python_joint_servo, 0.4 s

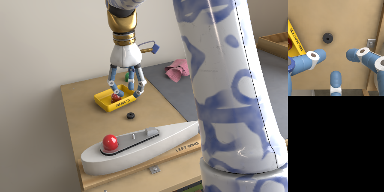R joints 7 25 9 87 -4 69 -147, 547 -5 958, -1 0 -100, -86 50 1, 35, tips 0 -25 147, 22 13 147, -22 12 147. Torso joints 444. Base. Camera -39 168 1306, 80 -30 -52, -38 -92 -5
arm.servo_j([0.125, 0.438, 0.154, 1.514, -0.068, 1.202, -2.572])
arm.gripper.move(0.035)
arm.move_thumb(0.000, -0.025, 0.147)
arm.move_index(0.022, 0.013, 0.147)
arm.move_middle(-0.022, 0.012, 0.147)
torso.move(0.444)
base.move(0.000, 0.000, 0.000)

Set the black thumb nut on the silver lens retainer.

arm.servo_j([0.121, 0.552, 0.150, 1.530, -0.087, 1.061, -2.554])
arm.gripper.move(0.034)
arm.move_middle(-0.022, 0.013, 0.147)
